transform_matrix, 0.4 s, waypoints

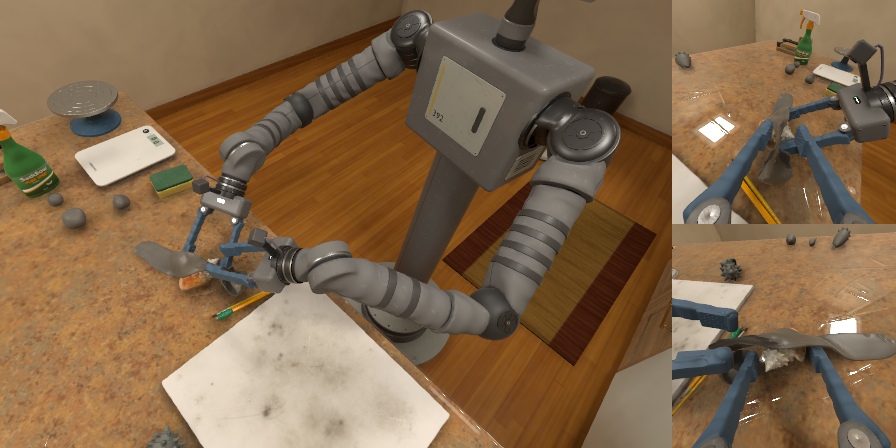R 724 -67 939, 64 45 -62, 57 -82 0, 78. L 698 -11 1000, 55 -72 -42, -80 -60 0, 35. Camera 766 426 1621, -40 -50 -77, -83 55 7
right matrix: 0.505 0.573 0.645 0.724 0.351 -0.819 0.453 -0.067 0.788 -0.002 -0.616 0.939; gripper: 0.078
left matrix: 0.259 -0.798 0.545 0.698 -0.336 -0.603 -0.723 -0.011 0.906 0.004 -0.424 1.000; gripper: 0.035

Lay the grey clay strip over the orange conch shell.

right matrix: 0.506 0.573 0.645 0.721 0.351 -0.820 0.453 -0.069 0.788 -0.003 -0.615 0.940; gripper: 0.083
left matrix: 0.259 -0.798 0.545 0.680 -0.337 -0.603 -0.723 0.032 0.905 0.003 -0.425 1.063
